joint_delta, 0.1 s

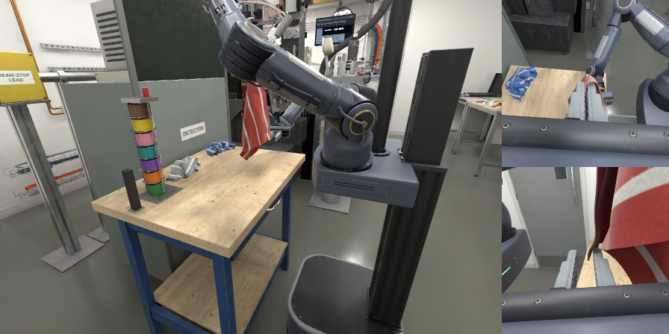R joints 42 69 41 112 33 45 -141, 363 12 995, -16 99 -4, 99 16 0, 20. L joints 37 49 102 79 -30 78 -37, 451 48 1329, 0 -82 -57, -100 0 0, 2. Torso joints 588. Base. Camera 20 907 1247, 42 -83 -37, -90 -44 -3

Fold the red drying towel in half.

R494503502495502497503496 L500500500500500500500498
